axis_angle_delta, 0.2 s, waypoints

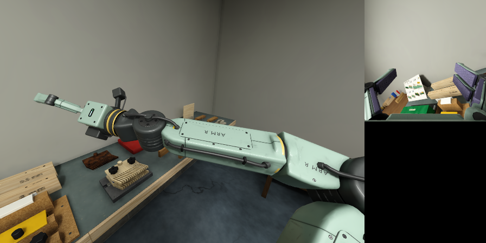R 546 332 1274, 21 97 11, 76 -10 -64, 120. Base. Camera 249 8 1371, 93 8 -37, 8 -100 0

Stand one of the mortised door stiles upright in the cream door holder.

position: 4.6 -3.1 1.1; rotation: 0.23 0.02 -0.97 14.9; gripper: 12.0
